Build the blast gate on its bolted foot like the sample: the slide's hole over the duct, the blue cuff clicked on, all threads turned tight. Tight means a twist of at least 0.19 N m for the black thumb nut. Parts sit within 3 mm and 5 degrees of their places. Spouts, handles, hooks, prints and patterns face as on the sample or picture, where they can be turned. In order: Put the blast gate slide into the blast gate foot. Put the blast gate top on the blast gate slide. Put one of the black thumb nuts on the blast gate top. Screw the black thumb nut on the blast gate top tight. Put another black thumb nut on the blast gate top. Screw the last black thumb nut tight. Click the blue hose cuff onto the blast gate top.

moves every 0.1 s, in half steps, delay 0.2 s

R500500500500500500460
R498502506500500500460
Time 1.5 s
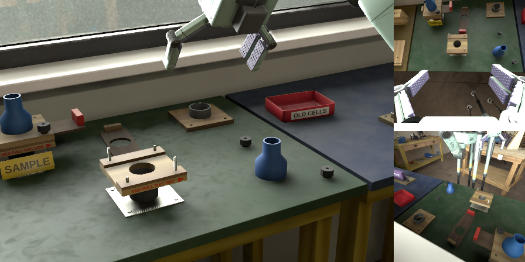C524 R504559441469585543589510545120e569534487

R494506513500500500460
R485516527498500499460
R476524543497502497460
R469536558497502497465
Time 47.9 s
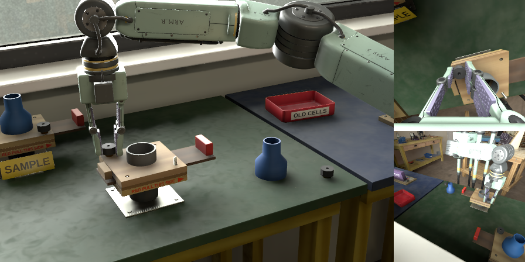C524 R457611487500600500600500509024e546561487

R502500501500526500500
hold
hold
R502500501500510500500
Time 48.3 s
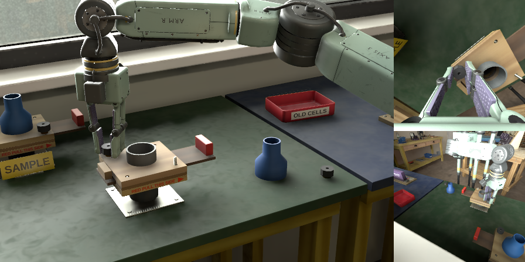C524 R457611487500600500597500475024e547560487

R502500501500524500500
R502500501500550500500
R502500501500574500500
R502500501500586500500
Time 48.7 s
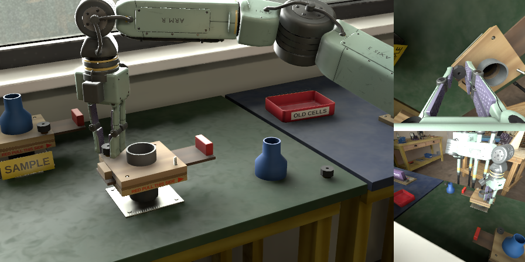C524 R457611487500600500592500462024e547560487

R502500501500588500500
R502500501501570498500
R502500501501548498500
R502500501500526500500
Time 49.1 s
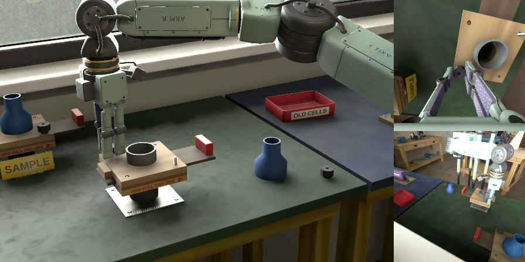C524 R457611487499600500555500417024e547558486

hold
R502500501500506500500
hold
R502500501501504498511
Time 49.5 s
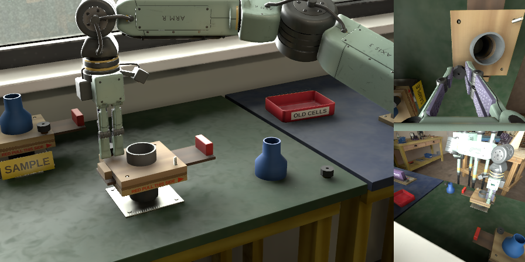C524 R457611487499600500543500410024e547557486

hold
R500500500500504500500
hold
hold
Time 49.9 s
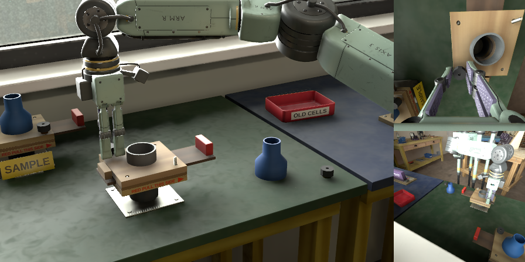C524 R457612488500600500541500409033e547557486

R500500500
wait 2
R500490500
R503480500500498500500
R511470499500492500500
